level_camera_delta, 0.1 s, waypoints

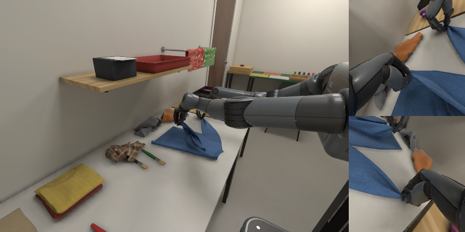R 215 520 1061, 1 100 1, -100 1 -6, 0, tips 16 37 124, 24 51 125, 6 51 126, -13 47 121. L 47 464 866, -11 99 1, 31 4 -95, 0, tips 18 -46 119, 25 -61 125, 6 -59 125, -13 -52 121. Base. Camera 1317, 1 43 90, 100 -2 0

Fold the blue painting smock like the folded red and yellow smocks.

R500505500500500500500t508543475i498477487m500485492r499500500 L487501498514475507500t504474485i498526489m500514493r500499500
